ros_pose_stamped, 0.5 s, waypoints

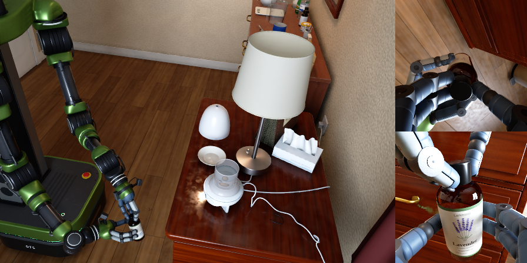R 573 -276 471, 98 18 10, 14 -95 28, 41, tips 0 -28 144, 12 29 146, -12 30 146. L 560 -261 532, 29 -23 -93, 76 -54 37, 21, tips 0 21 146, 12 -17 147, -12 -17 147. Camera 865 -999 1596, -8 78 -62, 98 16 7
right_pose: {position: {x: 0.5730, y: -0.2762, z: 0.4714}, orientation: {x: 0.654, y: 0.155, z: 0.740, w: 0.041}}
right_gripper: {position: 0.0406}
right_thumb: {thumb_x: 0.0000, thumb_y: -0.0281, thumb_z: 0.1442}
right_index: {index_x: 0.0115, index_y: 0.0295, index_z: 0.1462}
right_middle: {middle_x: -0.0115, middle_y: 0.0296, middle_z: 0.1463}
left_pose: {position: {x: 0.5596, y: -0.2610, z: 0.5320}, orientation: {x: 0.874, y: 0.448, z: 0.076, w: 0.170}}
left_gripper: {position: 0.0212}
left_thumb: {thumb_x: 0.0000, thumb_y: 0.0212, thumb_z: 0.1458}
left_index: {index_x: 0.0115, index_y: -0.0169, index_z: 0.1468}
left_middle: {middle_x: -0.0115, middle_y: -0.0174, middle_z: 0.1469}

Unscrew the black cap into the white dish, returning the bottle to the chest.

right_pose: {position: {x: 0.5733, y: -0.2761, z: 0.4722}, orientation: {x: 0.654, y: 0.154, z: 0.740, w: 0.040}}
right_gripper: {position: 0.0257}
right_thumb: {thumb_x: 0.0000, thumb_y: 0.0023, thumb_z: 0.1317}
right_index: {index_x: 0.0115, index_y: 0.0022, index_z: 0.1366}
right_middle: {middle_x: -0.0115, middle_y: 0.0022, middle_z: 0.1366}
left_pose: {position: {x: 0.5601, y: -0.2613, z: 0.5321}, orientation: {x: 0.849, y: 0.494, z: 0.068, w: 0.174}}
left_gripper: {position: 0.0017}
left_thumb: {thumb_x: 0.0000, thumb_y: -0.0086, thumb_z: 0.1309}
left_index: {index_x: 0.0115, index_y: 0.0052, index_z: 0.1373}
left_middle: {middle_x: -0.0115, middle_y: 0.0047, middle_z: 0.1375}
